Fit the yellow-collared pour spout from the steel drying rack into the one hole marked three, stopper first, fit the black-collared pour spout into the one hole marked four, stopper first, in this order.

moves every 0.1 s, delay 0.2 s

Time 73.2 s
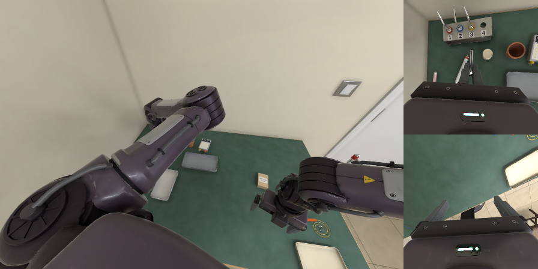C543 R558630286500600500583500445110e599514244 L446636410492583554597520483007e498542326 E533543

L516496540512494489500
L513496529509495492500
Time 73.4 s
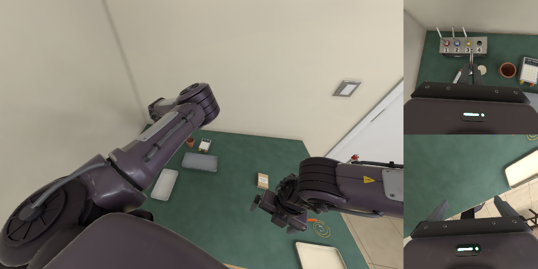C543 R558630286500600500583500445110e599514244 L451636421497578562599511491007e495543328 E533543

L509497518506497495500
L505498509504499498500
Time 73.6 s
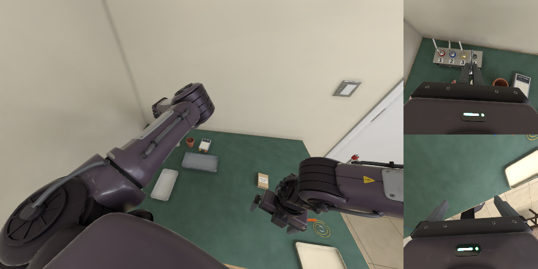C543 R558630286500600500583500445110e599514244 L454635429500573568600504496007e492544329 E533543

L502498503502499499500
L500499500
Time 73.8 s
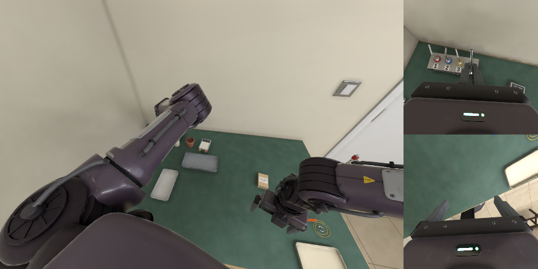C543 R558630286500600500583500445110e599514243 L456635433501571571600501498007e492544330 E533543

L500499499
hold
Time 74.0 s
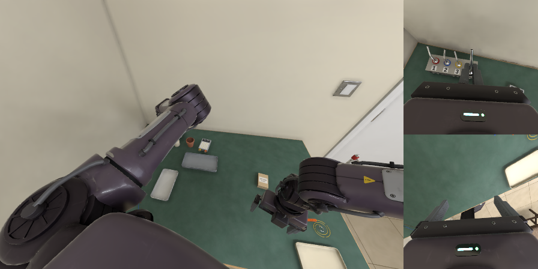C543 R558630286500600500583500445110e599514244 L456635434501570571600500499007e491545330 E533543

hold
hold
hold
